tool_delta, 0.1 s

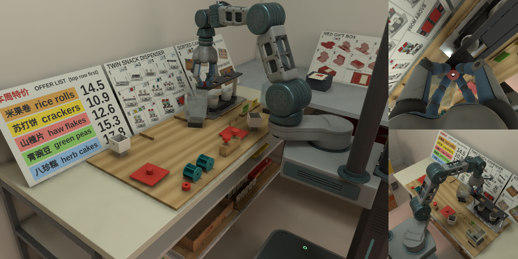R 51 439 1308, 0 100 1, 80 1 -60, 22, tips 0 -21 156, 21 0 156, 0 20 156, -20 0 156. Base. Camera 607, 1 45 89, 100 -2 0

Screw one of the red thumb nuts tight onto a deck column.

R500500502499499453505t500497500i503500500m500503500r497500500 B500500500
